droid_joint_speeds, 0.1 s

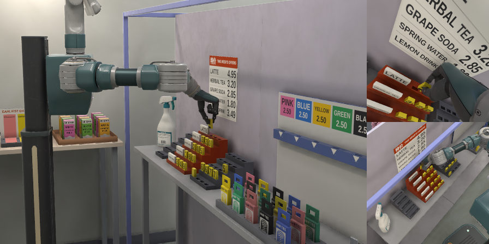R joints 91 22 -94 104 45 -75 80, 575 79 191, 14 2 -99, 97 17 14, 0, tips 15 36 124, 16 56 125, 7 44 63, -10 42 56, -22 42 51. Torso joints 626. Base. Camera 218 -1996 519, 12 98 -16, 99 -12 0

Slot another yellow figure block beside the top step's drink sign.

[-0.16, -0.05, -0.07, -0.08, -0.18, 0.07, 0.06, 1.00, 0.000, 0.000, 0.000, 0.000, 0.000, 0.000, 0.000, 0.000, 0.000, 0.000, 0.000, 0.000, 0.000, 0.000, 0.000, 0.006, 0.000, 0.000, 0.00]
